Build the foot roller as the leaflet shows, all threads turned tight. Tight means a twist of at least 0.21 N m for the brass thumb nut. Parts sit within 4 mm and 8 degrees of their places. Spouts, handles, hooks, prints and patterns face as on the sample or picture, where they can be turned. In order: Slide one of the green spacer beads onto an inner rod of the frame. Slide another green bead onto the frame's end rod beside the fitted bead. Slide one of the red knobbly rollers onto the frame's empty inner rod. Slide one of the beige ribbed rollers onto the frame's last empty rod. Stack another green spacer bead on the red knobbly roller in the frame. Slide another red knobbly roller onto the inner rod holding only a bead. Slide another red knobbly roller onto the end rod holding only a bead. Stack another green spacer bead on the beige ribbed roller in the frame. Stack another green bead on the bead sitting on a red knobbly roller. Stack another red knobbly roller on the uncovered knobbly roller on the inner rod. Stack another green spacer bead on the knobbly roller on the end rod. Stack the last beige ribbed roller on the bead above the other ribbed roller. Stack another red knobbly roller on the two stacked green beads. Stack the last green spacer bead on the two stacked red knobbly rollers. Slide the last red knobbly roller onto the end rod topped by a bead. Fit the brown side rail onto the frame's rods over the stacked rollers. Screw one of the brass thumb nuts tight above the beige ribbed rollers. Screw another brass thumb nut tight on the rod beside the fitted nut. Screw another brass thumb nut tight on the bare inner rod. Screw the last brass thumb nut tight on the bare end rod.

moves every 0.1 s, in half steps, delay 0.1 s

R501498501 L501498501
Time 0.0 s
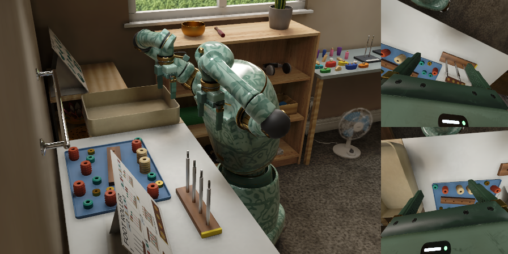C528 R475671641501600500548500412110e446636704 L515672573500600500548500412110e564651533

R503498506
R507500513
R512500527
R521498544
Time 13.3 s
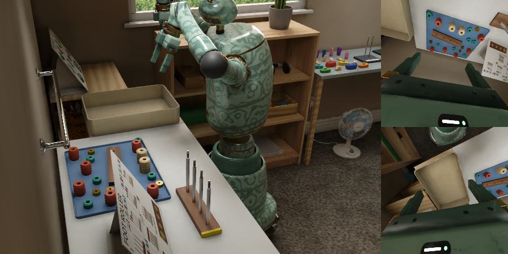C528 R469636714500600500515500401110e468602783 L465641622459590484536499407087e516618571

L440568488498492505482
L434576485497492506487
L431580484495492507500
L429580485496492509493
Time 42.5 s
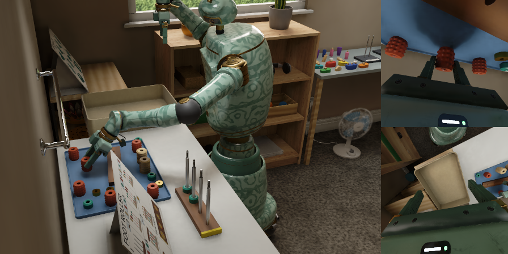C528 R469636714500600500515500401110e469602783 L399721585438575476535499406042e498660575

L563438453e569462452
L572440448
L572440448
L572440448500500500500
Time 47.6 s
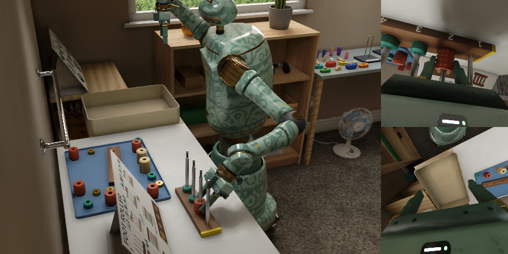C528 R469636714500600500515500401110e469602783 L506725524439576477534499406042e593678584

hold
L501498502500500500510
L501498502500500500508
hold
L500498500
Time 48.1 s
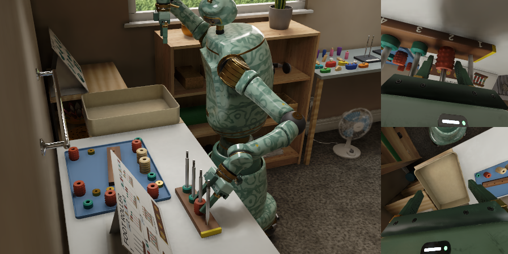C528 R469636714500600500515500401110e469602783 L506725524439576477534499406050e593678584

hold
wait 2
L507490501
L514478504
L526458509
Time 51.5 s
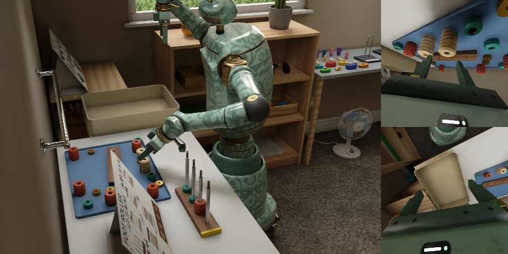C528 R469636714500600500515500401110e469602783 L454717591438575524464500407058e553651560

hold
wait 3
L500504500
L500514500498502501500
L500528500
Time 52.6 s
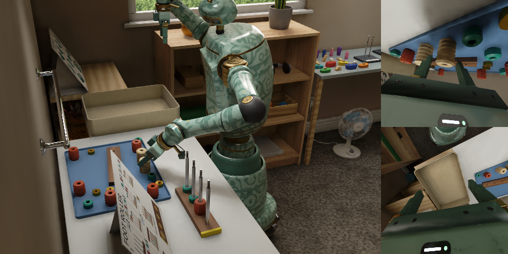C528 R469636714500600500515500401110e469602783 L453724591438575524463500407058e550652560

L502510499
L501506502
L501502502
hold
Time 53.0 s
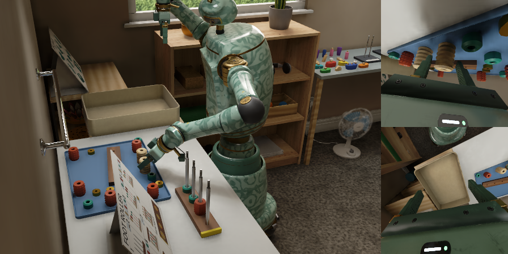C528 R469636714500600500515500401110e469602783 L453727591438575524463499407058e549652560

L502498499499500498460
L500498500499500498460
L500498500500500500460
L500498500500500500490
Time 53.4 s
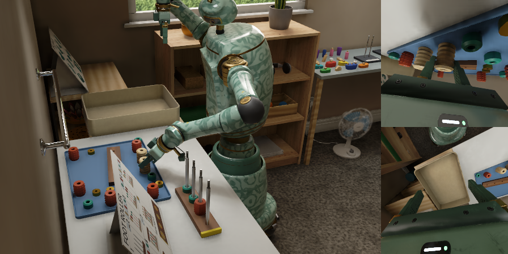C528 R469636714500600500515500401110e469602783 L453726591439575524463499407042e549652560

L503500501500500500490
L501498502500500500490
hold
hold
hold
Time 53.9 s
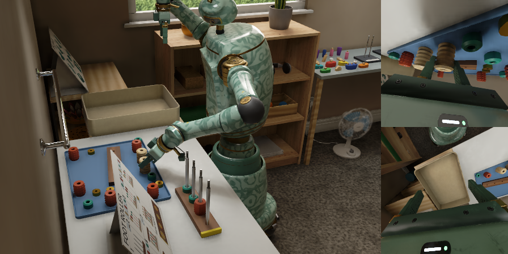C528 R469636714500600500515500401110e469602783 L453726591439575524463499407042e549652560

hold
L500490500501500502500
L502476499501498502500
L508454493501494502500
L516436484500490500500
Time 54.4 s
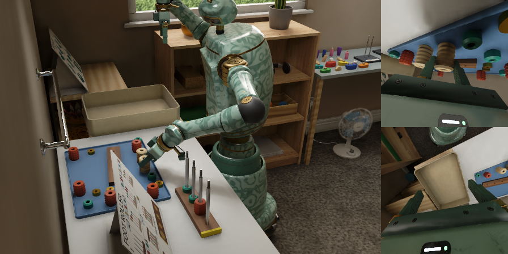C528 R469636714500600500515500401110e469602783 L453724591438575524464500407042e550652560

L528424468500482500500e562496508
L537420456500472500500e577502514
L543418450500468500500e578504520
L546416447500468500500
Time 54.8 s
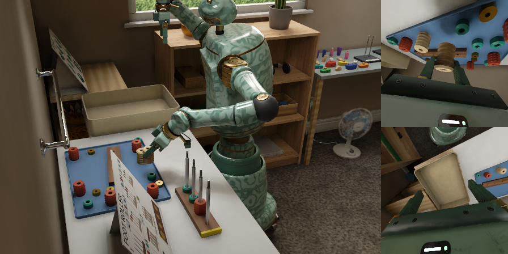C528 R469637714500600500515500401110e469602783 L459709585435575515477499403042e563651562

L546418447500468500500
L544418448500466500500
L547416453500466500500e544500521
L552416459500466500500e540500521
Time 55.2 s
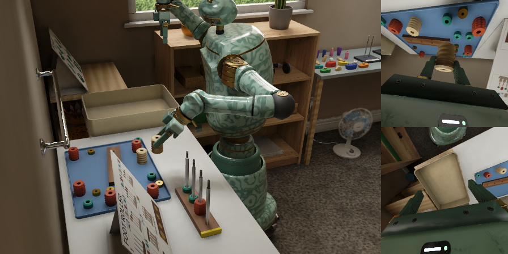C528 R469636714500600500515500401110e469602783 L469691573433575499501499400042e577651567

L560418473500468500500
L566424483500470500500
L571438471500474500500
L572456452500478500500e550502536
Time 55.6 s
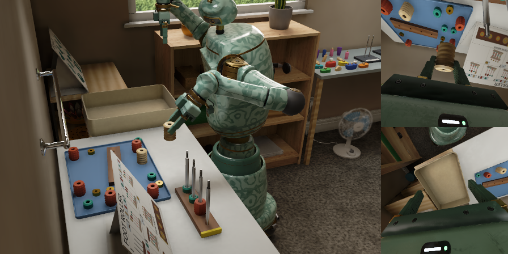C528 R469636714500600500515500401110e469602783 L483672566436574481527499404042e590649575

L563478428500486500500e538514531
L551496411e523520521
L540508404e514518513
L537512403e502516503
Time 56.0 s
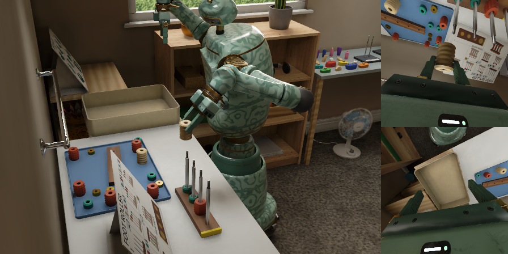C528 R469636714500600500515500401110e469602783 L495668553438575476535499406042e595652579

L539512402e497516499
L539512402e492516493
L537512403e483510487
L535512404e479508484
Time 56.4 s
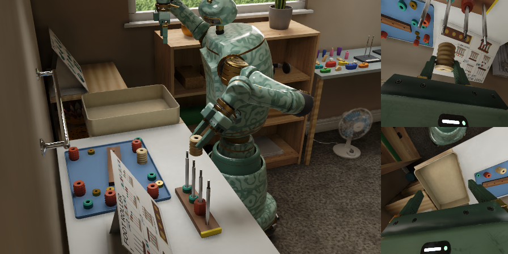C528 R469636714500600500515500401110e469602783 L504671529438575477535500406042e594656578

L534510414e479504484
L526508428e480504486
L520504450
L512502468
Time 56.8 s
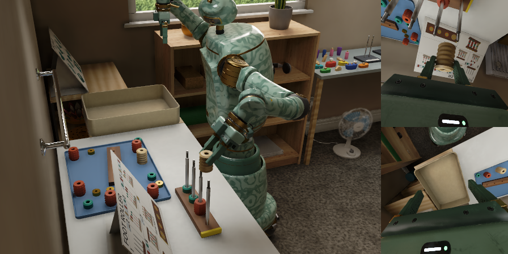C528 R469636714500600500515500401110e469602783 L511673512438575477535499406042e590657575

hold
L501500497
hold
hold
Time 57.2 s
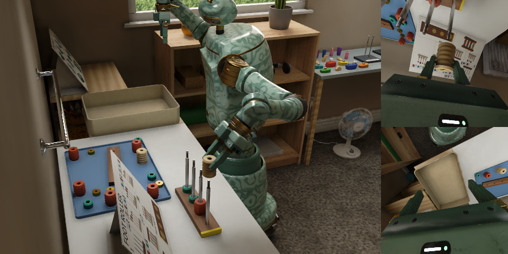C528 R469636714500600500515500401110e469602783 L512674509438575476535499406042e589656575

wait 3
L500508500
L498518501501500497500
L500532500
L501542502
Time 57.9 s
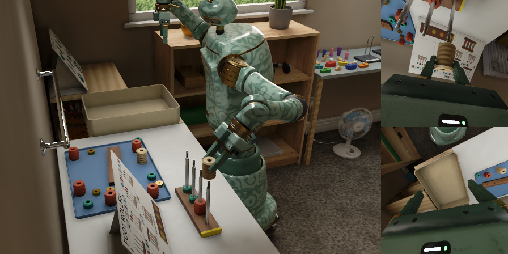C528 R469636714500600500515500401110e469602783 L511677509439575476535499406042e589657575

L501548502e508522509
L501554502e504526507
L500562500e504524507
L500572500e504526507
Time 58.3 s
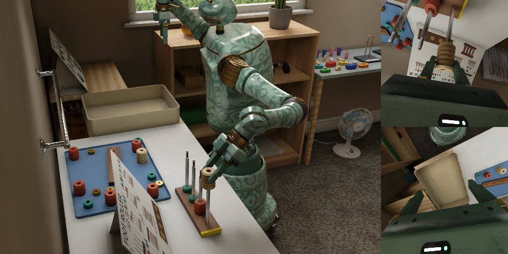C528 R469636714500600500515500401110e469602783 L511687509439575476535499406042e590661576

Re500500500 L501582502e503530510
L501588502e500532509
L500586500e498530508
L500584500e495532507
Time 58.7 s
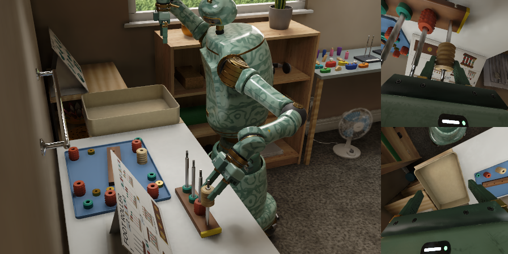C528 R469636714500600500515500401110e469602783 L512707509439575477535499406042e590669578

L501568502e494528506
L501552502e492524502
L500532500
L500518500
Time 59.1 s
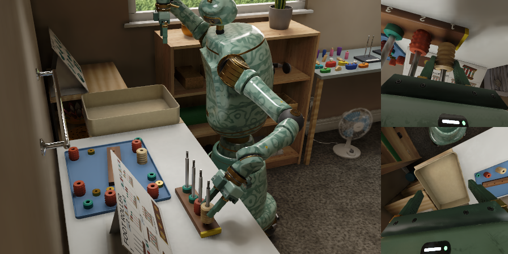C528 R469636714500600500515500401110e469602783 L511720509439575477535499406042e589673579

L501508502
L501502502
hold
hold
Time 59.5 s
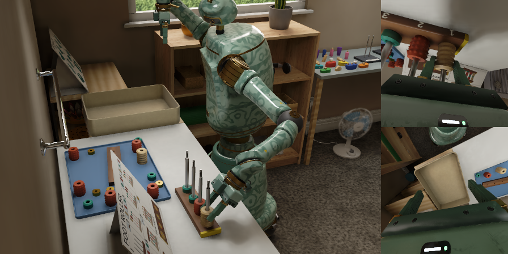C528 R469636714500600500515500401110e469602783 L511722509439575476535499406042e589674579

L500498500500500500510
L500498500500500500508
hold
hold
hold
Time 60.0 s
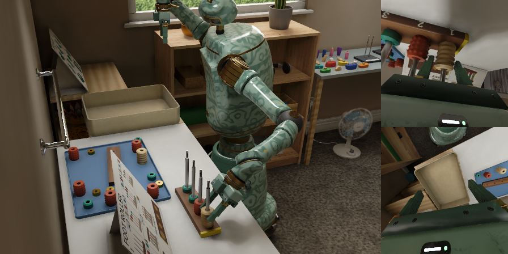C528 R469636714500600500515500401110e469602783 L511722509439575476535499406050e589674579

hold
L509490504
L518480508
L532462512
L541444520
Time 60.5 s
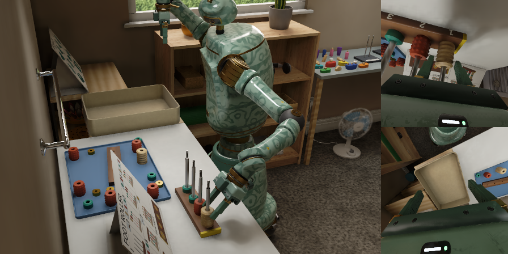C528 R469636714500600500515500401110e469602783 L514719510439576476535499406050e591673580

L542428534e546474532
L534418547e546472532
L503422563e537468529
L474430572e528468521
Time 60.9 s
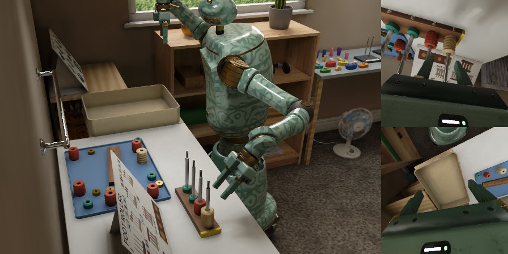C528 R469636714500600500515500401110e469602783 L522703518439576476535499407050e600668587

L454440577e517466509
L443446578e506466499
L440448580e501468493
L440450580e495464487
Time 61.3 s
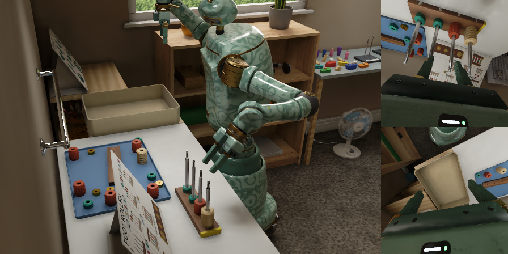C528 R469636714500600500515500401110e469602783 L510689537439576476536498407050e604659589

L440452580500502500500e489464481
L441458582499506498500e478468473
L440474585497514495500e470474467
L439496583495520491500e460480458
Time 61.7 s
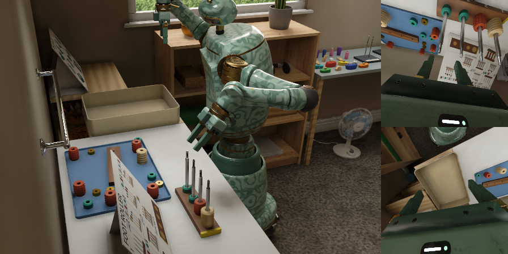C528 R469636714500600500515500401110e469602783 L499681552440576476533497406050e601653585

L431524569498520497500
L423548555501518502500
L418560546502518503500
L418564542505516504500e430508454
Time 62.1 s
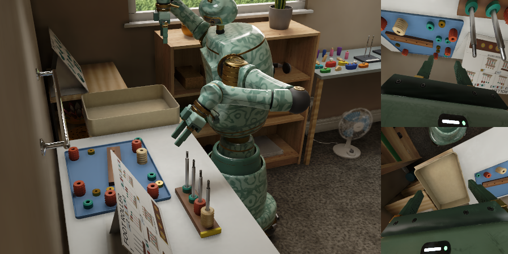C528 R469636714500600500515500401110e469602783 L481690568438577485518495402050e587650572

L425570538505516504500e429510460
L430576535503514505500e432512465
L443584530503512505500
L456592523502508503500
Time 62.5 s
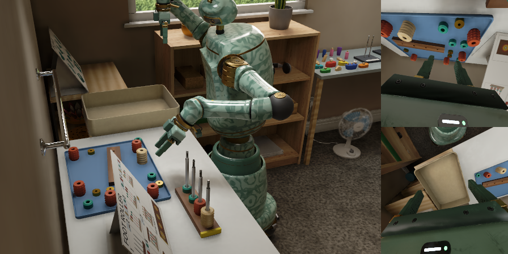C528 R469636714500600500515500401110e469602783 L467704575435576493508498400050e575652566

L471590514501506502500
L484580509
L494558501
L499536498
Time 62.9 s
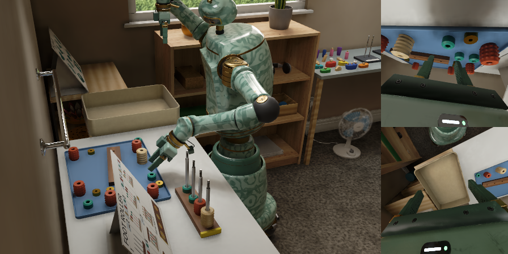C528 R469636714500600500515500401110e469602783 L461722578434575496505499400050e562652562

L502516499
hold
L502500499
hold
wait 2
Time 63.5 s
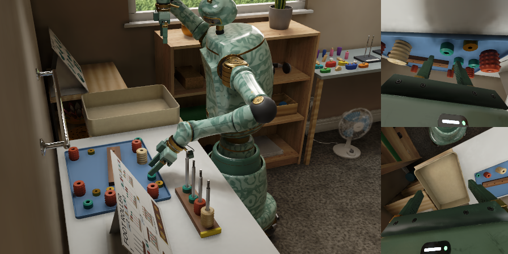C528 R469636714500600500515500401110e469602783 L461725578434575496505499400050e560653561

hold
L500508500
L500520500501502502500
L500530500
L502534499
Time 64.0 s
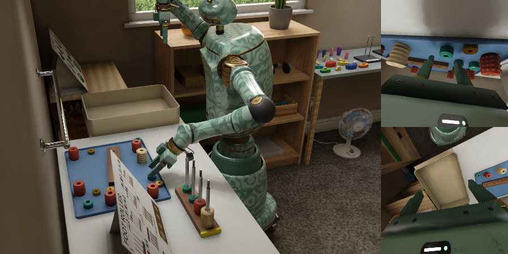C528 R469636714500600500515500401110e469602783 L461728578433575497504500400050e559653561

L502526499
L500514500
L501506502
hold
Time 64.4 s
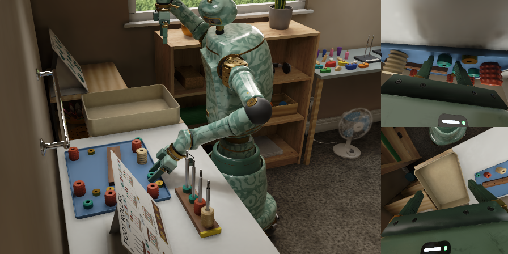C528 R469636714500600500515500401110e469602783 L461733578433575497504500400050e555653561

hold
L500498500500500500460
L500498500500500500460
L500498500500500500467
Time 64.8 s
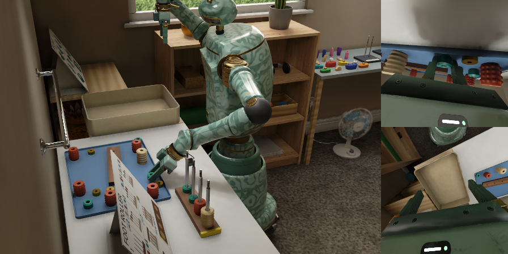C528 R469636714500600500515500401110e469602783 L461733578433575497504500400033e555653561

hold
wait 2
L503490501
L503478501500498500500
L503456498
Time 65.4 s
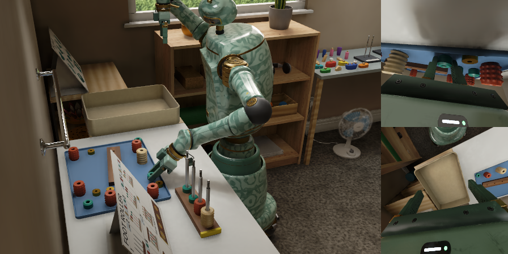C528 R469636714500600500515500401110e469602783 L461732578433575497504500400032e557653561

L506436494498498501500
L515418487498494501500
L526410476500490500500
L537410468500488500500
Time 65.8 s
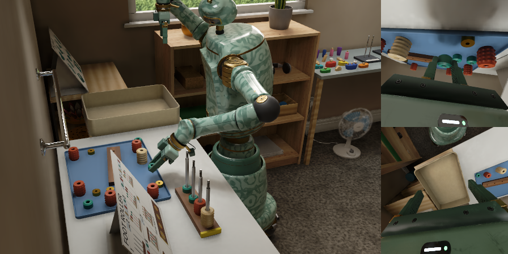C528 R469636714500600500515500401110e469602783 L463720576433574495507499400032e564652562

L543414462500484500500e565494525
L545416458500482500500e561498527
L548418459500482500500e560494528
L552418466500482500500e556492530
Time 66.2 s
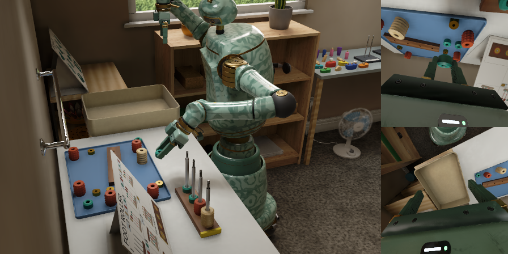C528 R469636714500600500515500401110e469602783 L471701568435575487518499402032e578650568

L556416477500482500500e550490531
L563424490500482500500e553490537
L567438492500484500500e556492542
L562464463500490500500e548500540
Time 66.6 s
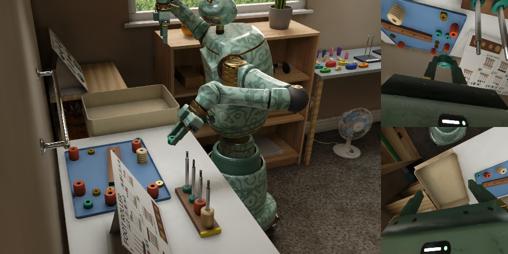C528 R469636714500600500515500401110e469602783 L484683563437575479531499405032e590648575

L553488427e537506532
L546504407500498500500e523514521
L540510404e509518508
L537510403e500518500
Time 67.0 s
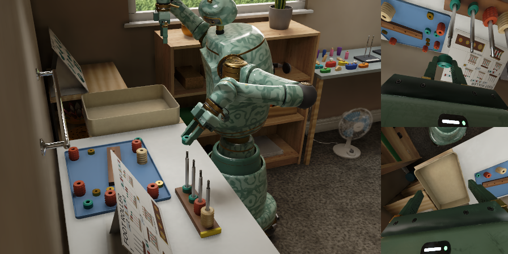C528 R469636714500600500515500401110e469602783 L497679548438575476534499406032e599650582

L536512406e495516496
L533512417e492514493
L527508430e491510492
L518504451e491506492
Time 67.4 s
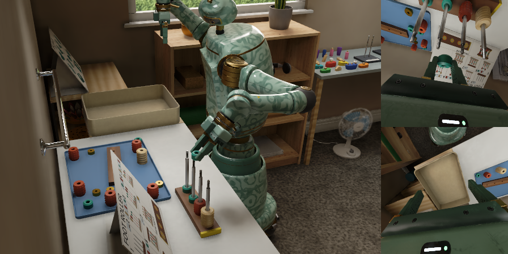C528 R469636714500600500515500401110e469602783 L503682531438575477534499406032e598653581

L511502471e495506496
L505500488
hold
hold
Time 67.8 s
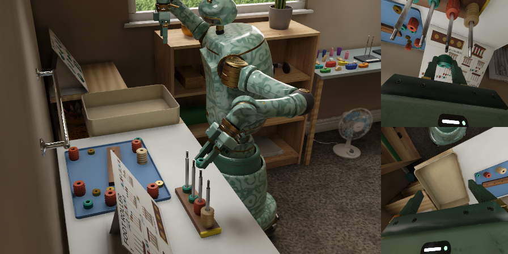C528 R469636714500600500515500401110e469602783 L506683524438575476535499406032e596654580

hold
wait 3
L502510499
L500524500502500499500
L500538500
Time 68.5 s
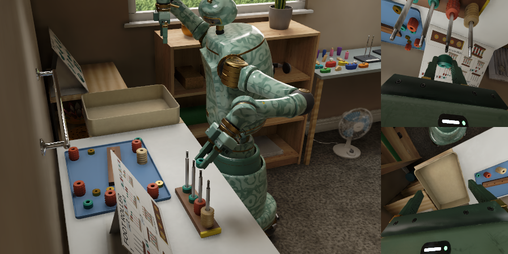C528 R469636714500600500515500401110e469602783 L506683523438575476535499406032e596654580

L500550500
L503560501
L501566502e500530504
L500578500
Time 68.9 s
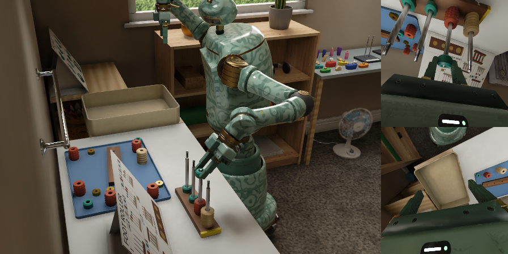C528 R469636714500600500515500401110e469602783 L506694523439575477535499406032e596656581

L500584500
L501574502
L501558502e497524502
L501540502
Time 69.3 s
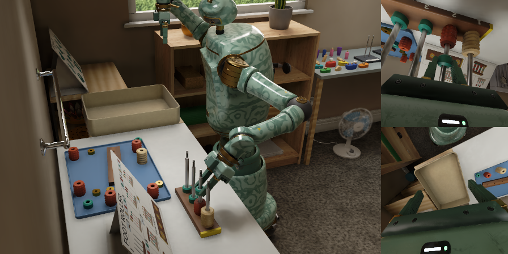C528 R469636714500600500515500401110e469602783 L506711524438575477535500406032e596662581

L503524501
hold
L500500500
hold
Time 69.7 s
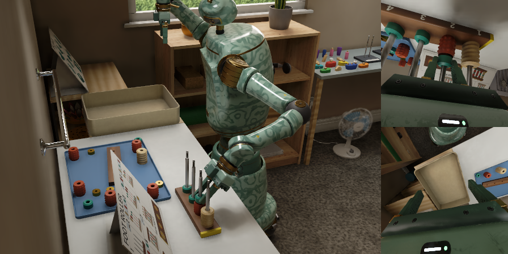C528 R469636714500600500515500401110e469602783 L506717524438575477535499406032e595665581

hold
L500500500501500502510
L500500500501500502508
hold
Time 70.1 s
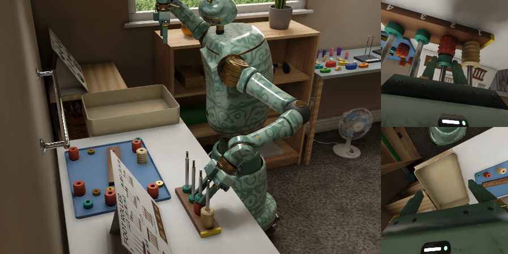C528 R469636714500600500515500401110e469602783 L506717524438575477535500406040e595665581

L503498501
hold
hold
hold
L505490502
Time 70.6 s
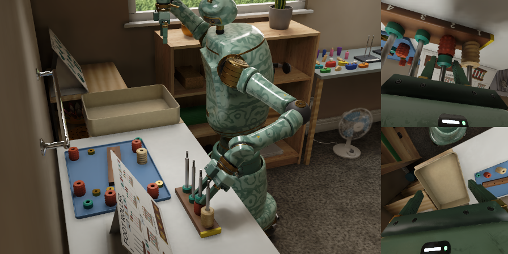C528 R469636714500600500515500401110e469602783 L506717524438575477535500406040e595665581

L512476505
L521456509
L532436512e525480520
L539418517e532476528
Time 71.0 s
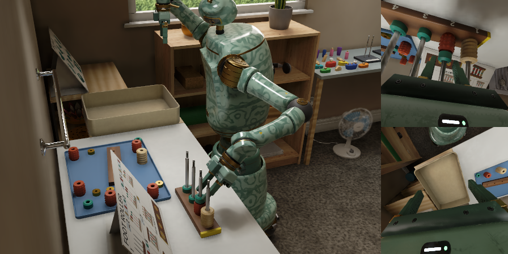C528 R469636714500600500515500401110e469602783 L509710525438575477535500406040e599662584

L539408519e532466528
L526402522e523460519
L502404524500500500505e511458507
L460426523e487460482
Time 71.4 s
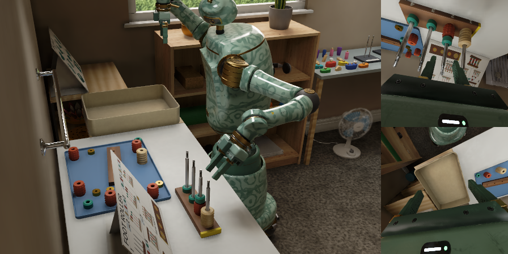C528 R469636714500600500515500401110e469602783 L516693528438575477535500406040e604656589

L422452521500500500503e465466458
L401478520e449476446
L394494519500500500503e441482444
L395500521e432486444
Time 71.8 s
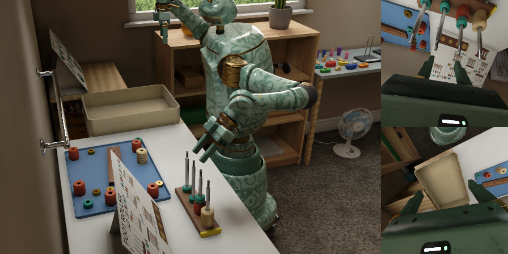C528 R469636714500600500515500401110e469602783 L502682533439575476535499406049e598649581

L397502526e433490451
L398502530e425492453
L398502535498500501504e423498457
L401504540e416502461
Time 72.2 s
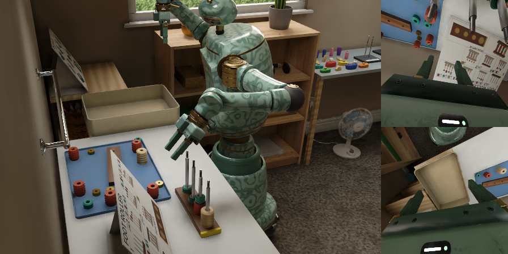C528 R469636714500600500515500401110e469602783 L479682538439576476535499407052e582646570

L403502544e414504466
L405502547
L408502552
L410502556
